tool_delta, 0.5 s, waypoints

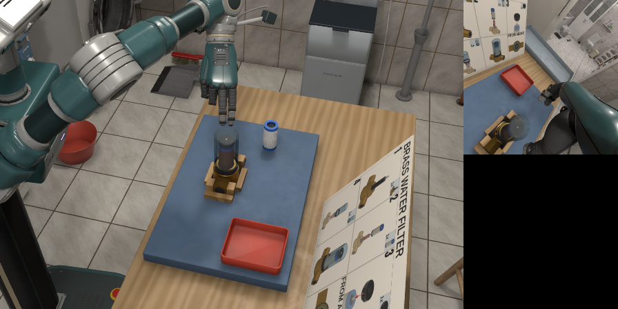R 1 799 953, -1 100 0, 1 0 -100, 77, tips 15 1 124, 23 94 125, 6 93 125, -10 40 66, -21 39 59. Camera 1061, 1 70 71, 100 -1 0

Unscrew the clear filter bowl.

R501483516501501527502t500498500i500500500m500501500r500500500l500500500
